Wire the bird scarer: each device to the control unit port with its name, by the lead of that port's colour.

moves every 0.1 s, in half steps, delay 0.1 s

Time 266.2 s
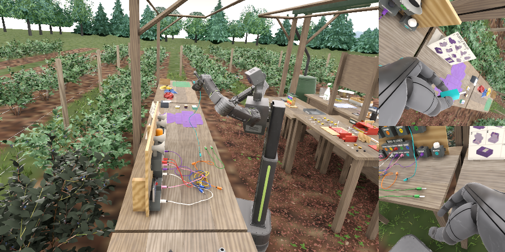C520 R608677802516566426402518494011t512522605i513556605m505537562r492533556l483533550e677600813 L516591712500493600547412494001t514471604i514451605m506463553r491464547l482465542e557601603

L484658482490496487500e498552477
L482656486492494486500e495548484
L481656492492492486500e491544494
L477656500492490486500e485540504
L473656508492490486500t504482493e478534517
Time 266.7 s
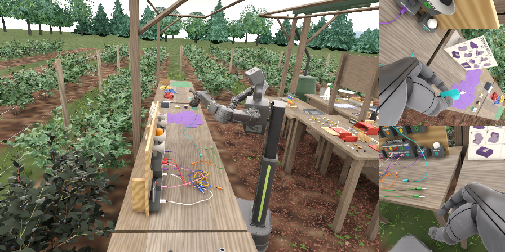C520 R608677802516566426402518494011t512522605i513556605m505537562r492533556l483533550e677600813 L511623710496499600539408500001t514471604i514451605m506463553r491464547l482465542e556610600

L471654514493488488500
L470650517495486486500
L470650520495482486500
L470648523495480486500
Re498500501 L474636525496480488500e467600540
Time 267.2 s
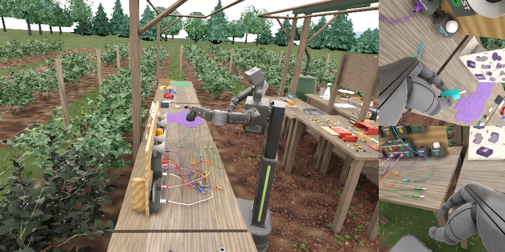C520 R608677802516566426402518494011t512522605i513556605m505537562r492533556l483533550e677600813 L505653713487503599530405507001t515471604i514451605m506463553r491464547l482465542e550618607

L475618524496482488500e481652532
L474606519499480488500e499684528
L468612517498474487500e516698541
L462624519499468486500e531702562
L454638522497462482500e545698584
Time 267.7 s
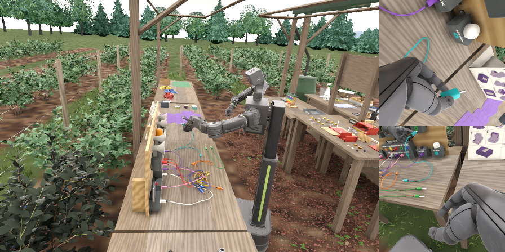C520 R608677802516566426402518494011t512522605i513556605m505537562r492533556l483533550e677600813 L499677719476507597521403512001t515471604i514451605m506463553r491464547l482465542e549650614

L448644524497456480500e554680602
L444646525498452477500e561658622
L441644524498448477500e562632636
L441634522498448477500e558602644
L442620519498448477500e549570646
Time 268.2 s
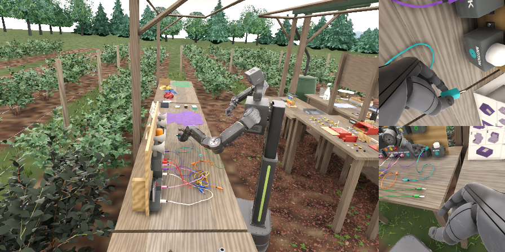C520 R608677802516566426402518494011t512522605i513556605m505537562r492533556l483533550e677600813 L487704725452513587504402517001t515471604i514451605m506463553r491464547l482465542e559680637

L446592515499454478500e534538632
L454566512498462484500e519514611
L462536506499472488500e504496579
L468514501498482494500t500482493
L475500496
